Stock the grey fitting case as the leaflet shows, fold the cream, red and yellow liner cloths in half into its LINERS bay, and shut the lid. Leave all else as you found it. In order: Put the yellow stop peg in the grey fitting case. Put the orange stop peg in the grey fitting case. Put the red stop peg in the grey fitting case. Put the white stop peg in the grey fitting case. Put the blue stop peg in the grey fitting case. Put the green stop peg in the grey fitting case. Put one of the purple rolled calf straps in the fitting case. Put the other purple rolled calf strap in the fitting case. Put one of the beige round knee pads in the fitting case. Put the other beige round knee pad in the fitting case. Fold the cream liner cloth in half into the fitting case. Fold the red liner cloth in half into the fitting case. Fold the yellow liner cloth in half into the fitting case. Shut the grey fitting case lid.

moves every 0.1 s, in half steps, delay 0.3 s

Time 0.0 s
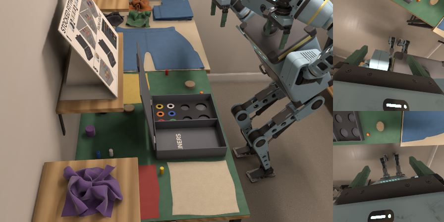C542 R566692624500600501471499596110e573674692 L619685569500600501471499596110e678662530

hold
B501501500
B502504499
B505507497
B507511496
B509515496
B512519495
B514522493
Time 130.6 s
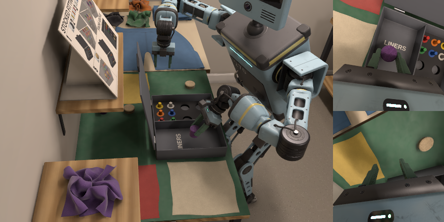C542 R501751610499600499600501494060e516698687 L535755501446584490481500598041e609709444

R490504498498536501500 L491500549500504500500e452502527
R490504498498534501500 L493502548502504499500e458502525
R490504498497532503500 L494502546
R492504496497530503500 L496500545500504500500
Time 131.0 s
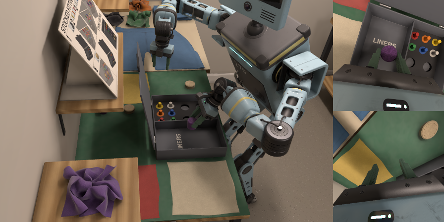C542 R499752609498600498594501467060e516698687 L533755512446584490483500599041e597709449

R490502498498530501500 L496500542
R490504498498528501500 L496502542501502502500
R490504498498528501500e497492497 L497506544501502502500
R492502496498526501500 L500508544500504500500
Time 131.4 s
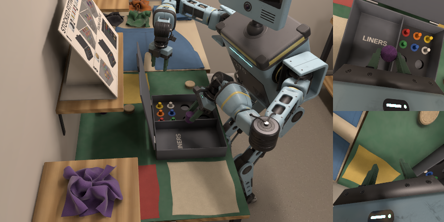C542 R497753609496600497583502445060e516699686 L532755523446584492486500599041e588710455

R492502496497526500500 L502510543e467504533
R493504498497524500500 L502512540500502500500e470504530
R492504499498522501500 L501514533500502500500
R493504498498522501500 L502516524500502500500
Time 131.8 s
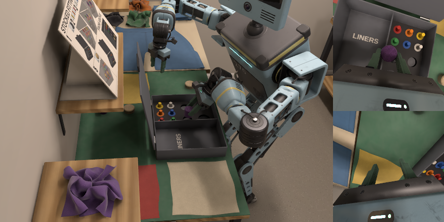C542 R495754608494600497569502428060e515698685 L531756532446584493488500599041e580712461

R493502498498522501500 L500516516500502500500
R493502498500522500500 L499518508
R493502498500520500500 L500520503
R493504498498518501500 L501522502
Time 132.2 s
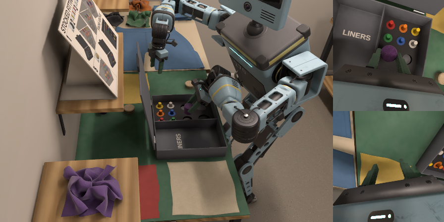C542 R493755608493600497555501417060e515698685 L531759539446584494489500599041e575714467

R494504499498518501500 L501526502
R494502499498518501500 L501530502
R495502497498516501500 L498528501
R496502498500510500500 L500518500
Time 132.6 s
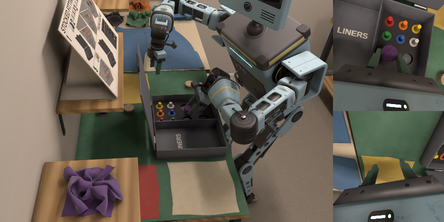C542 R492755607492600497542500409060e514698684 L531764540446584494490500599041e574717468

hold
hold
hold
hold
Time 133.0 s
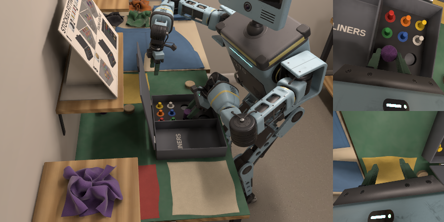C542 R490756607492600497531500405060e514699684 L531769541446584494490500599041e575720468

L499500498
L500504497
L500506497
L500506497e502496496
L499508496
L500508497
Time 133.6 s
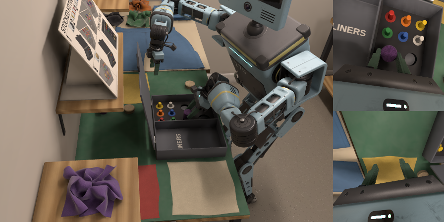C542 R490756607492600497531500405060e514699684 L531770540446584494490500599041e575721468

L500508500
L500508500
L500508500
hold
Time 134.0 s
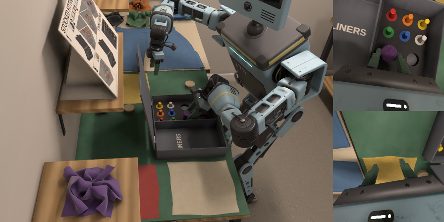C542 R490756607492600497531500405060e514699684 L531771540446584494490500599041e576721468

L500502500
hold
hold
hold
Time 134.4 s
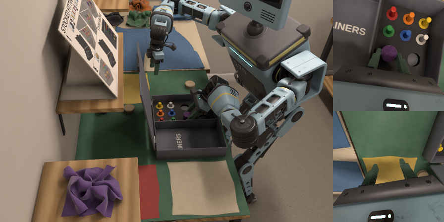C542 R490756607492600497531500405060e514699684 L531773540446584494490500599041e576722468

L500502500
L500506500
L500506500
L500506500
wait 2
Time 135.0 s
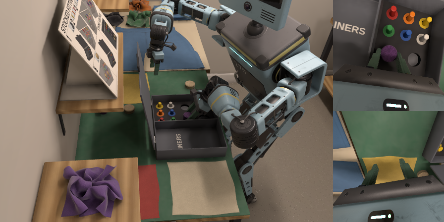C542 R490756607492600497531500405060e514699684 L531774540446584494490500599041e576722468

hold
L500500500500500500510
L500500500500500500505
hold
hold
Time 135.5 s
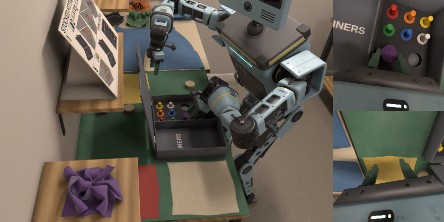C542 R490756607492600497531500405060e514699684 L531774540446584494490500599041e576723468

hold
hold
R485506497498496504500 L500478500
R469514494495490507500 L500454500
R464518494496488508500 L499444496500502497500e496462493
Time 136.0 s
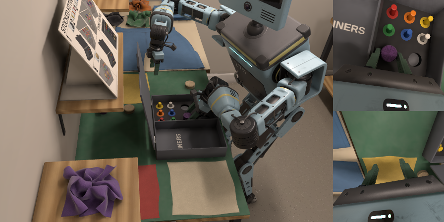C542 R490756607492600497531500405060e514699684 L531774540446584494490500599046e576723468

R461520494495486509500 L498446488e501458489
R456520487493484511500 L493448472501500494500
R452520486495484512500 L487454453501500492500
R449520483495482512500 L486464439501502489500
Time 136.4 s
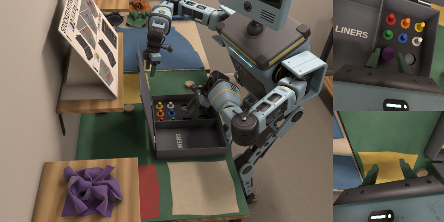C542 R484759606487599494538499407060e513700683 L531765539447584495490500600046e575718467

R445520478493480514500 L487474435500504487500
R443522475492478515500e491506486 L488480429500506487500
R440522472492478515500e490506485 L487482422500506487500
R439520468492478515500e486510477 L486482415498506486500
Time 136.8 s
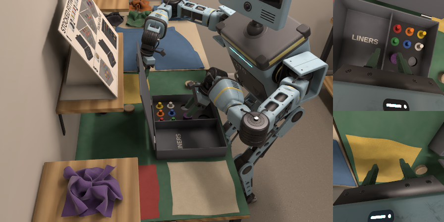C542 R473763602480597487550499413060e512702682 L529756528452588496491500600046e581710460

R441518463493478514500e484514472 L488486411498506486500
R443514454492480512500e481510464 L489486405500508487500
R448516444494482508500 L490490404498508486500
R452512436494484505500 L491492406498506486500
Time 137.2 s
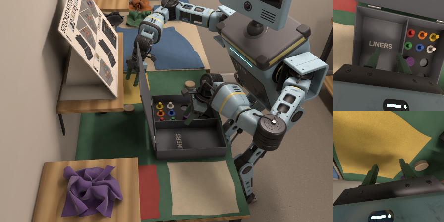C542 R460768595473593477564500423060e510704677 L526751511462592498496501600046e592706452

R455510433494486505500 L493492407500504487500
R460510440495488504500 L492496410501504489500
R464506447497490505500 L495496416499506490500e518490493
R466506456 L497498422498506491500
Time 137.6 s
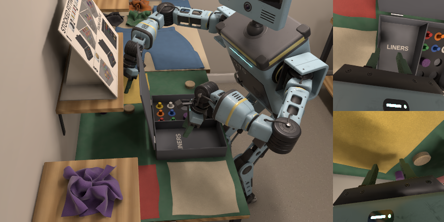C542 R449771582472591468574500432060e504707667 L524749490471596500502501600046e601704446

R468506462 L497498427498504491500
R472504463 L498502432498502491500
R476502468 L497500437499502493500
R486502483 L499500462
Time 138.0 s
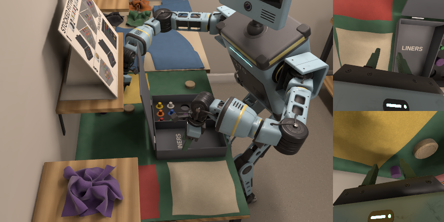C542 R441773571471589465578500437060e501709654 L523748472479598501506500600046e606702444

hold
hold
R500500500
hold
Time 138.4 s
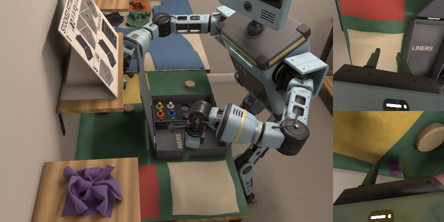C542 R437773566471589465578500437060e499711646 L523748461483599502507500600046e607703444

hold
hold
R498500488
R495502478
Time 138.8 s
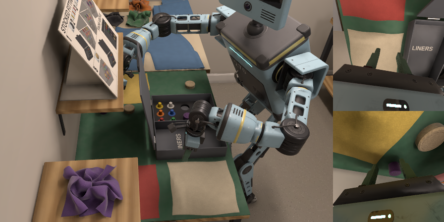C542 R437773566471589465577500437060e499711645 L523748462483598501507500600046e607703444

R492506468
R487508466
R482506466
R479504468
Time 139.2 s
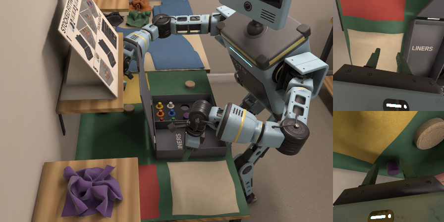C542 R436774563471589465577500437060e499711643 L523748462483598501507500600046e607703444

R478504474
R481504480
R488504489
hold
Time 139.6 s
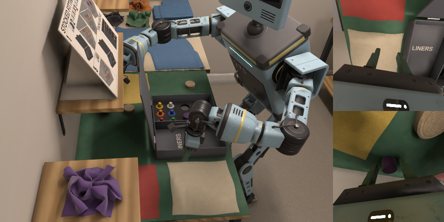C542 R432775555471589465578500437060e499713632 L523748462483598501507500600046e607703444

hold
hold
hold
R500498500500500500495
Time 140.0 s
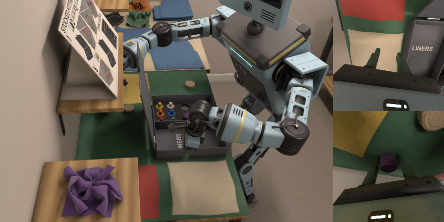C542 R430776553471589465577500437060e499714627 L523748462483598501507500600046e607703444

hold
R500500500500500500495
hold
R500500500500500500495
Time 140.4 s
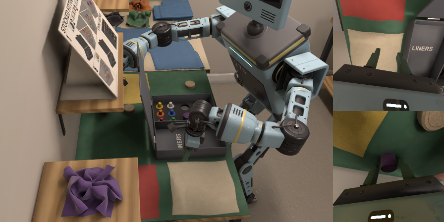C542 R430775553471589465577500437055e499714627 L523748462483598501507500600046e607703444

R500500500
R500500500500500500495
hold
R500500500500500500495
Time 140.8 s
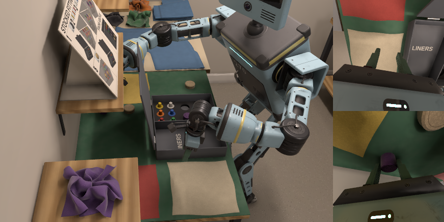C542 R430775553471589465577500437045e499714627 L523748462483598501507500600046e607703444

hold
R500500500500500500495
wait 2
R510490515
R520480530
R525480539
R527486542499496498500
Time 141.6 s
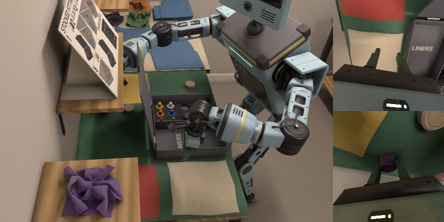C542 R430775553471589465577500437041e499714627 L523748462483598501507500600046e607703444

R527490548
R528492552500496500500e504484564
R531494555500496500500
R533492556500496500500
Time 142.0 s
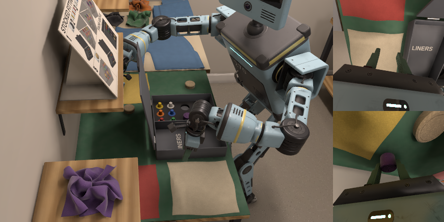C542 R435772561471589464578500438041e499711640 L523748462483598501507500600046e607703444

R539490553502494499500
R548488551502490499500
R558486551499486498500
R567484549499484498500
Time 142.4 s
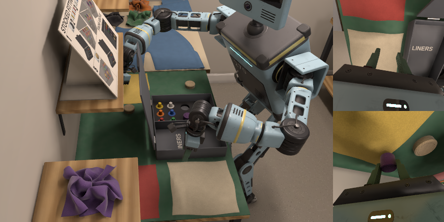C542 R442770573472589464580500440041e501708656 L523748462483598501507500600046e607703444

R577482545500482500500
R585482539500482500500
R588480528500480497500e535486557
R592478517500478497500
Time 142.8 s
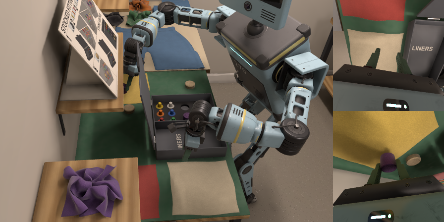C542 R454767584476589461585500447041e507707672 L523748462483598501507500600046e607703444

R598476505502476499500
R601474493500474500500
R602474485500474500500
R600476482502474499500
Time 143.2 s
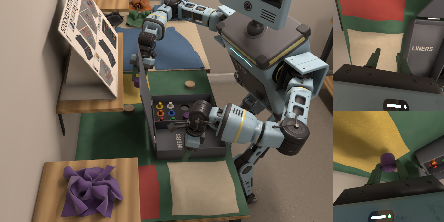C542 R473762591482589458592500461041e514704685 L523748462483598501507500600046e607703444

R592482476500476497500
R585490471499476498500e491490489
R577496462500480500500
R568498451500484500500
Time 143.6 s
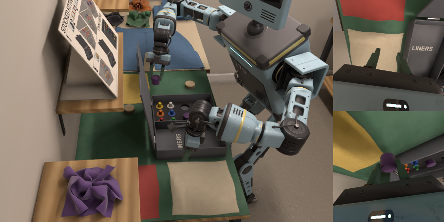C542 R496757589490589456598501479041e518703689 L523748462483598501507500600046e607703444

R561502442499486498500
R554502437499486498500
R548502439500486500500e461496431
R543504443500488500500e465496430
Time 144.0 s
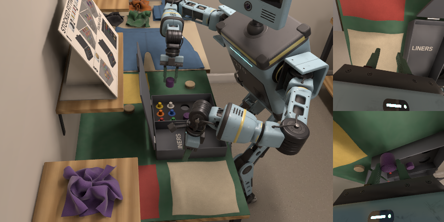C542 R513755581497589455600501494041e513702684 L523748462483598501507500600046e607702444

R537510451500492500500e473504439
R531518459500494500500e479508444
R521530469
R515544480
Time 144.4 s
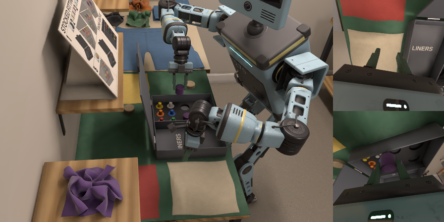C542 R524756568502589455600500504041e505702668 L523748462483598501507500600046e607703444

R507546489
R502544496
R500528500
hold
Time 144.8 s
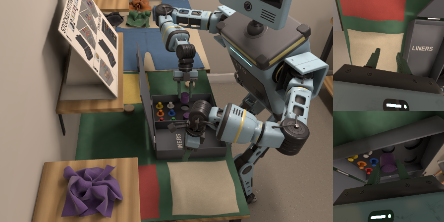C542 R529763561503589455600500507041e502706658 L523748462483598501507500600046e607703444

hold
hold
hold
R500502500
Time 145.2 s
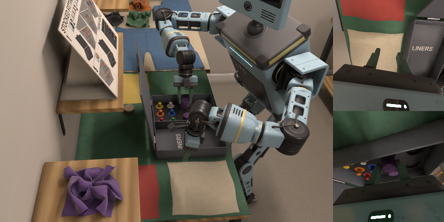C542 R529769560503589455600500507041e502710658 L523748462483598501507500600046e607703444

R501504502
R504506502
R504508502
R501508502
R500508500
R500508500
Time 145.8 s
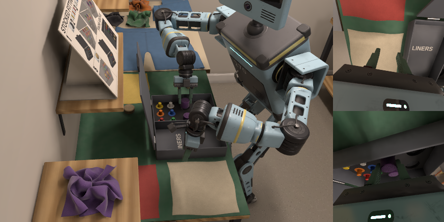C542 R530770561503589455600500507041e502710658 L523748462483598501507500600046e607703444

R500508500
R500506500
R500506500
hold
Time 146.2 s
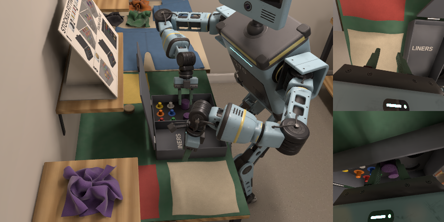C542 R530772561503589455600500507041e502712658 L523748462483598501507500600046e607703444

hold
hold
R500502500e499494496
R500504500
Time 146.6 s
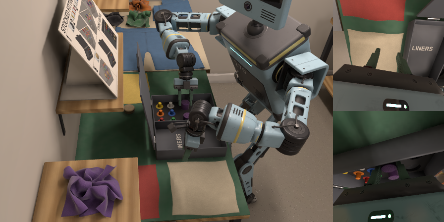C542 R530773561503589455600500507041e502712658 L523748462483598501507500600046e607703444

R500506500
R500506500
R500504500
hold
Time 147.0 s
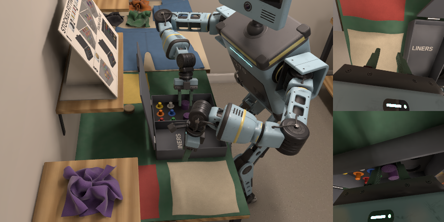C542 R530773561503589455600500507041e502712657 L523748462483598501507500600046e607703444

hold
R500500500500500500510
hold
hold
hold
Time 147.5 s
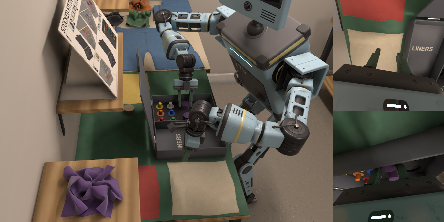C542 R530774561503589455600500507041e502712657 L523748462483598501507500600046e607703444

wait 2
R500476500
R500452500
R498448501
R497456505
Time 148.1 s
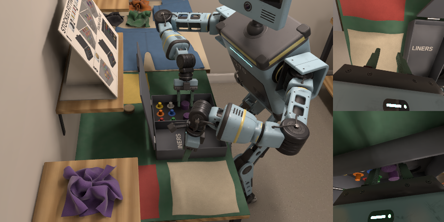C542 R530774561503589455600500507051e502712657 L523748462483598501507500600046e607703444

R485462520
R471466537e516472554
R457474552
R449484561
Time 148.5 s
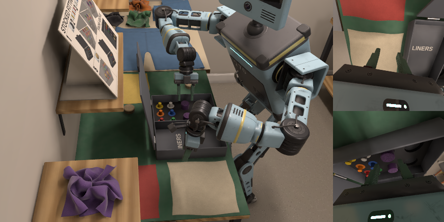C542 R530764561503589455600500507051e502707659 L523748462483598501507500600046e607703444

R442494564
R435500565
R427502566
R428502560
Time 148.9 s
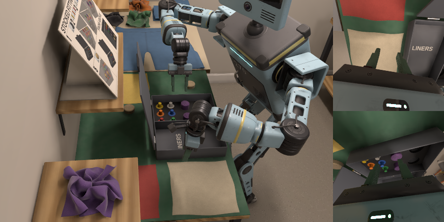C542 R521758572503589454600500507051e507703673 L523748462483598501507500600046e607703444

R454502536e520496527
R485502513e506494508
hold
hold
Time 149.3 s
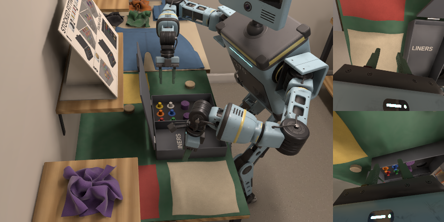C542 R506758586503589454600500507051e516704687 L523748462483598501507500600046e607703444

hold
hold
R463502505500500500521
R422504510
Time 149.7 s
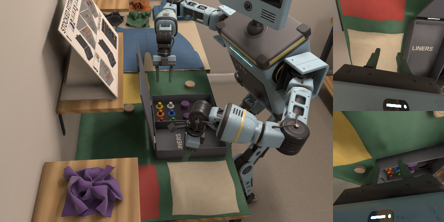C542 R504758587503589454600500507051e517703688 L523748462483598501507500600046e607702444

R401510507500498500500
R395516502
R394518495500498500500e470504458
R401522494500496500500e469504453
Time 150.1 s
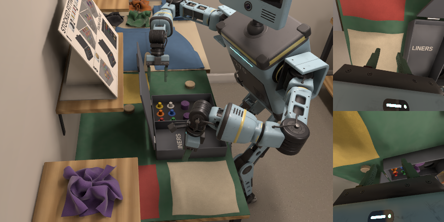C542 R493759588503589454600500507072e516704687 L523748462483598501507500600046e607702444

R417522494
R433522491501498502500
R449522470
R464522447
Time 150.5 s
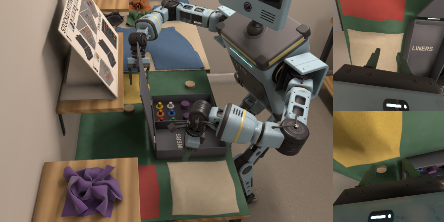C542 R471763587505589454600499510072e510705679 L523748462483598501507500600046e607703444

R475520432
R485518429
R496512436
R504506442
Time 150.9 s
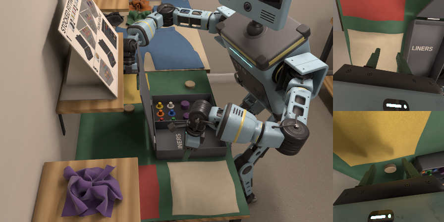C542 R461768579505589455599500511072e504708667 L523748462483598501507500600046e607703444

R506504448
R504504452
R504504471
hold
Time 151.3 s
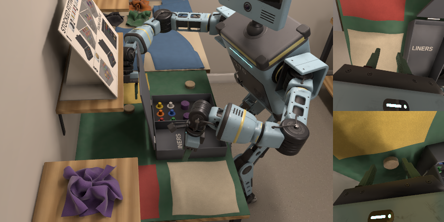C542 R460771565505589455599500511072e501710654 L523748462483598501507500600046e607703444

hold
hold
R500500500
hold
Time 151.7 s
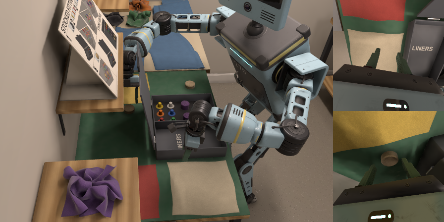C542 R461771560505589455599500510072e500710649 L523748462483598501507500600046e607703444

hold
R501506494
R502514490
R504522486e498502486
R504524483
R503520485
